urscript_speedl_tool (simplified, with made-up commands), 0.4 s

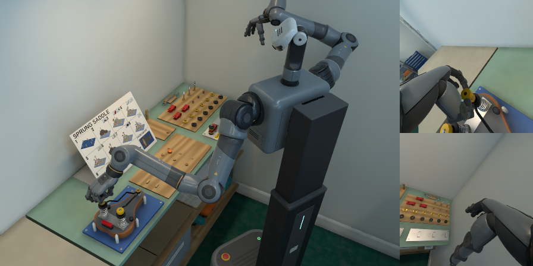R 299 787 1777, 0 100 0, -54 0 84, 96, tips 17 -13 122, 29 106 123, 6 107 125, -18 107 121. L -348 1134 1010, -2 100 0, 79 2 61, 11, tips 18 -27 108, 25 -63 109, 6 -45 63, -14 -43 56. Base. Camera 1287, 2 62 79, 100 -3 0

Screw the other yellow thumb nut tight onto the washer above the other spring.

right: speedl(in_tool([0.000, 0.000, 0.000, 0.00, 0.00, 0.00]), a=5)
right: rq_move(0)
right: set_thumb([0.000, 0.000, 0.000])
right: set_index([0.000, 0.000, 0.000])
right: set_middle([0.000, 0.000, 0.000])
right: set_ring([0.000, 0.000, 0.000])
left: speedl(in_tool([0.000, 0.002, 0.012, 0.00, 0.05, 0.00]), a=5)
left: rq_move(255)
left: set_thumb([0.000, 0.000, 0.000])
left: set_index([0.000, 0.000, 0.000])
left: set_middle([0.000, 0.000, 0.000])
left: set_ring([0.000, 0.000, 0.000])
set_base([0.000, 0.000, 0.000])
